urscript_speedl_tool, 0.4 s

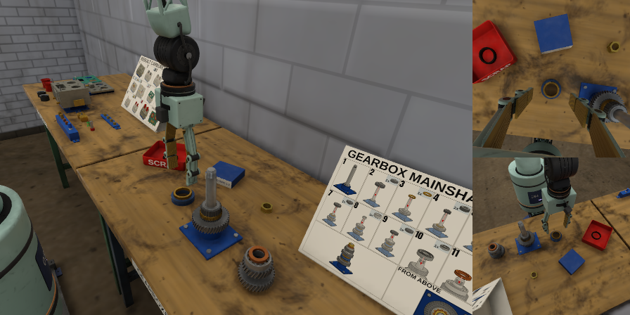R -141 466 726, 0 100 -1, 65 -1 -76, 100. Camera 578, 3 50 87, 100 -5 0

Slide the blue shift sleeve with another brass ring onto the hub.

speedl(in_tool([0.002, -0.001, 0.081, 0.00, 0.00, 0.00]), a=5)
rq_move(110)
